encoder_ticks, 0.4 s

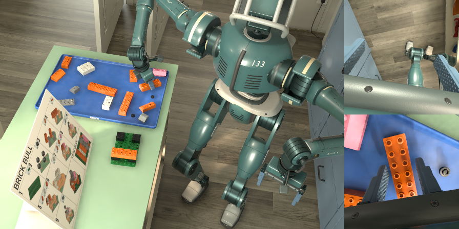R joints 64 113 -100 136 -93 72 -132, 128 -391 28, -30 15 -94, 46 89 -1, 43. L joints 108 64 -97 103 100 -97 39, 441 329 220, 0 0 -100, 0 -100 0, 110. Torso joints 365. Base. Camera 1268 391 1335, -59 -34 -74, -56 82 8
2779,3332,905,3595,994,2871,548,43,3282,2777,941,3215,3185,941,2488,110,365,0,0,2048

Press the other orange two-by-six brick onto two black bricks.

2779,3332,905,3595,994,2871,548,0,3282,2777,941,3215,3185,941,2488,110,365,0,0,2048
